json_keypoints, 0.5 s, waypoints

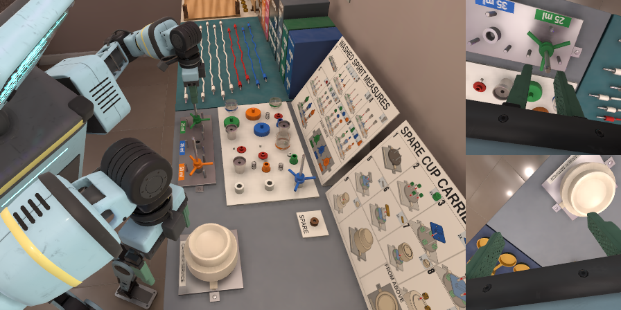R 496 -22 237, 0 0 -100, 0 100 0, 110. L 234 527 136, 0 0 -100, -49 87 0, 30. Base. Camera 737 -219 755, -31 63 -71, 91 41 -4
{"right": {"points": [496.4, -22.1, 357.3, 496.4, -87.1, 237.2, 496.5, 42.9, 237.3]}, "left": {"points": [234.0, 526.6, 255.7, 221.3, 548.4, 135.8, 245.8, 504.9, 135.7]}, "base": [0.0, 0.0, 0.000]}

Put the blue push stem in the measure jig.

{"right": {"points": [496.6, -22.1, 357.1, 496.7, -87.0, 237.1, 496.7, 43.0, 237.1]}, "left": {"points": [419.4, 470.9, 271.3, 406.3, 492.5, 151.4, 430.8, 449.0, 151.2]}}
